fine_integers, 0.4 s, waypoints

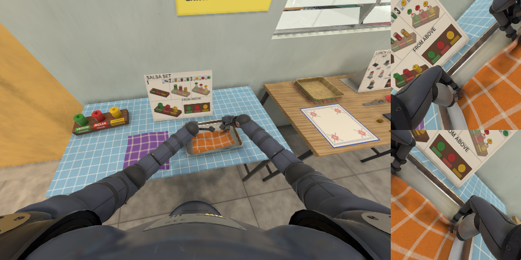R 620 -191 25, 1 0 -100, 95 31 1, 0, tips 15 27 124, 19 39 121, 6 45 63, -10 43 56, -22 42 51. L 582 3 23, 0 0 -100, -100 0 0, 0, tips 15 -34 124, 17 -48 124, 6 -45 63, -10 -43 56, -22 -42 51. Base. Head 0 55. Camera 123 0 720, 57 0 -82, 0 -100 0
61987,-19084,2535,18451,25322,39,9,1480,2702,12377,1872,3945,12111,650,4475,6268,-997,4321,5600,-2182,4183,5103,58153,303,2272,-22157,22267,63,0,1456,-3426,12437,1721,-4765,12448,625,-4479,6286,-1039,-4290,5597,-2208,-4204,5093,0,0,0,-17,9614

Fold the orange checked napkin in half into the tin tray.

61962,-19136,2573,18444,25286,66,917,1470,3027,12478,1512,6573,12528,651,4361,7313,-989,3950,6417,-2086,3965,5820,58119,303,2294,-22134,22233,-26,939,1544,-3058,12421,1503,-6483,12468,626,-4388,7341,-1038,-4130,6213,-2096,-3984,5824,-2,0,-1,-11,9614
